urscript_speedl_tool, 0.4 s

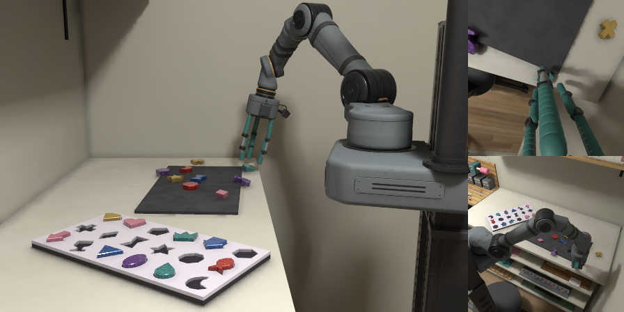R 55 328 1565, -22 98 -1, -88 -19 42, 54. Base. Camera 1197, 0 20 98, 100 0 0

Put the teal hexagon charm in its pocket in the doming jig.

speedl(in_tool([0.000, -0.001, 0.013, -0.01, -0.01, 0.00]), a=5)
rq_move(148)
set_base([0.000, 0.000, 0.000])
